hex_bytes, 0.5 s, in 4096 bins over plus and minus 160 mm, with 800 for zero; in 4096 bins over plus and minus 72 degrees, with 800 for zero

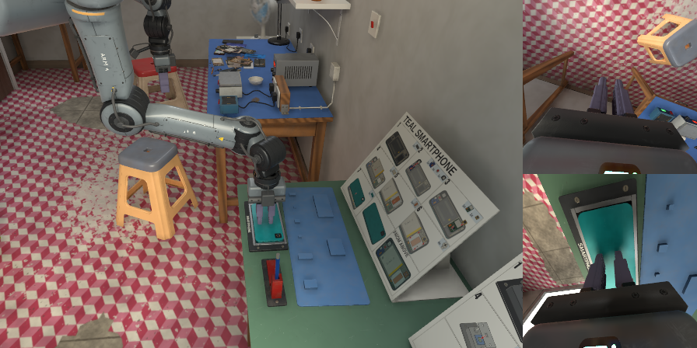R 29 694 773, 0 100 0, 99 0 10, 20. L -324 531 1259, 0 100 -1, -31 1 95, 15. Base. Camera 721, 2 58 82, 100 -3 0

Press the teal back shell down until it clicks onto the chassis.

7FA83D7A27FD7FB801E5C800800800800800800D7F800800800
